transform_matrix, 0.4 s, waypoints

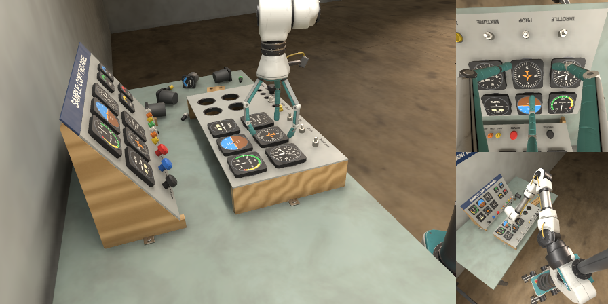R 147 -607 926, 1 -1 -100, 100 6 1, 99, tips 0 -57 199, 47 29 199, -48 29 200. Base. Camera 988 -411 1392, -79 -31 -53, -32 94 -8
matrix: -0.057 0.998 0.012 0.147 0.998 0.057 -0.013 -0.607 -0.013 0.011 -1.000 0.926; gripper: 0.099; thumb: 0.000 -0.057 0.199; index: 0.047 0.029 0.199; middle: -0.048 0.029 0.200
base: 0.000 0.000 0.000

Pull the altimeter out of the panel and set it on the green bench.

matrix: -0.578 0.816 0.009 0.179 0.816 0.578 -0.005 -0.589 -0.009 0.004 -1.000 0.937; gripper: 0.108; thumb: 0.000 -0.061 0.199; index: 0.053 0.030 0.199; middle: -0.053 0.030 0.200
